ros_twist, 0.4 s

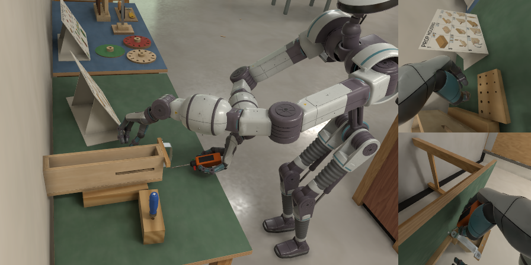R 711 176 852, 95 -10 -29, 0 95 -31, 35, tips 21 32 153, 29 88 155, 5 89 154. L 1014 100 912, 33 23 -91, -61 80 -2, 18, tips 21 -39 153, 29 -78 154, 6 -78 154. Base. Camera 1087 1302 1888, -23 -77 -60, -97 20 13

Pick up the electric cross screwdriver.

right_twist: {linear: {x: 0.030, y: -0.005, z: -0.016}, angular: {x: 0.02, y: -0.02, z: 0.00}}
right_gripper: {position: 0.021}
right_thumb: {thumb_x: 0.000, thumb_y: 0.000, thumb_z: 0.000}
right_index: {index_x: 0.000, index_y: 0.000, index_z: 0.000}
right_middle: {middle_x: 0.000, middle_y: 0.000, middle_z: 0.000}
left_twist: {linear: {x: 0.000, y: 0.000, z: 0.000}, angular: {x: 0.00, y: 0.00, z: 0.00}}
left_gripper: {position: 0.018}
left_thumb: {thumb_x: 0.000, thumb_y: 0.000, thumb_z: 0.000}
left_index: {index_x: 0.000, index_y: 0.000, index_z: 0.000}
left_middle: {middle_x: 0.000, middle_y: 0.000, middle_z: 0.000}
cmd_vel: {linear: {x: 0.000, y: 0.000}, angular: {z: 0.000}}
